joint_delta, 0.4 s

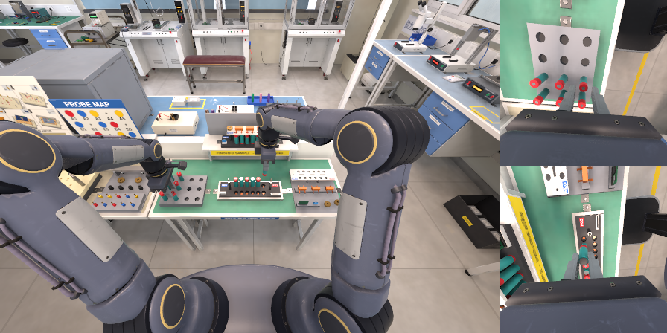R joints -30 40 -12 83 -12 65 -64, 505 -60 160, 0 0 -100, -100 0 0, 17. L joints 7 25 -6 105 -24 48 93, 436 313 89, 1 0 -100, -100 0 -1, 30. Torso joints 537. Base. Head 0 50. Camera 50 1 696, 64 0 -77, 0 -100 0

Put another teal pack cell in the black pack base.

R510521501523498454503483 L504520495506496474503500 B500500500
